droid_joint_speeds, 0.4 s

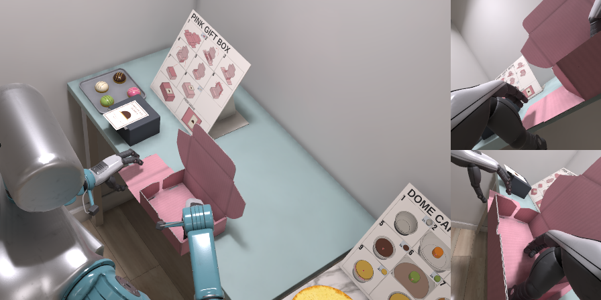R joints 39 26 -49 105 32 -69 19, 480 -62 17, -3 4 -100, 81 58 0, 75, tips 15 2 124, 21 91 126, 4 92 125. L joints -3 24 -25 112 -45 -30 72, 491 185 12, 65 -12 -75, -76 -7 -64, 75, tips 15 -2 125, 22 -92 125, 4 -92 125. Torso joints 291. Base. Camera -206 -610 1319, 55 38 -74, 66 -74 11

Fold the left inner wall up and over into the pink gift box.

[0.00, 0.00, 0.00, 0.00, 0.00, 0.00, 0.00, 0.16, 0.000, 0.000, 0.000, 0.000, 0.000, 0.000, 0.000, 0.000, 0.000, 0.21, 0.12, -0.07, 0.07, 0.36, -0.14, -0.15, 0.22, 0.000, 0.000, 0.000, 0.000, 0.000, 0.000, 0.000, 0.000, 0.000, 0.000, 0.000, 0.000, 0.000]
